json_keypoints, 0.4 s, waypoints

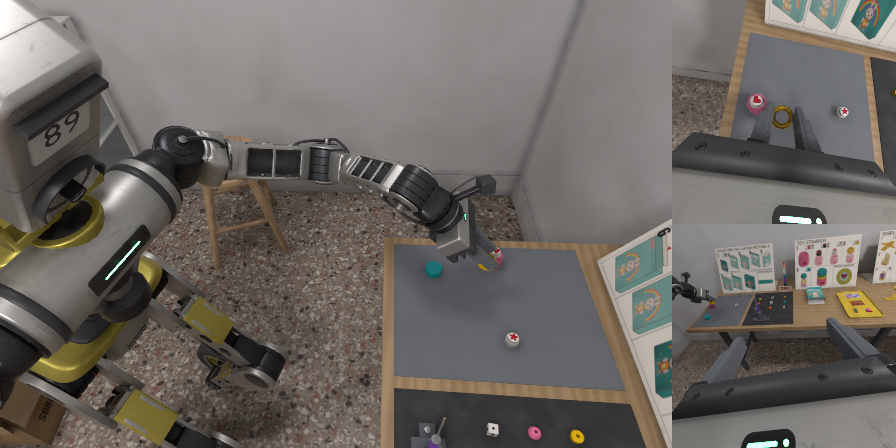R 260 -325 286, 89 34 -29, 39 -91 13, 110. L 618 297 75, 68 14 -72, 20 -98 0, 26. Base. Camera 568 -222 691, -29 60 -74, 93 37 -6
{"right": {"points": [152.6, -365.7, 320.6, 234.6, -265.6, 277.2, 285.3, -384.1, 294.4]}, "left": {"points": [536.3, 279.3, 161.4, 622.9, 273.9, 75.3, 613.5, 319.3, 75.5]}, "base": [0.0, 0.0, 0.000]}

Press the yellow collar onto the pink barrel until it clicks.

{"right": {"points": [152.7, -365.3, 320.8, 234.6, -265.2, 277.4, 285.3, -383.7, 294.6]}, "left": {"points": [548.6, 322.0, 158.3, 633.9, 322.7, 72.2, 627.1, 355.1, 72.2]}}
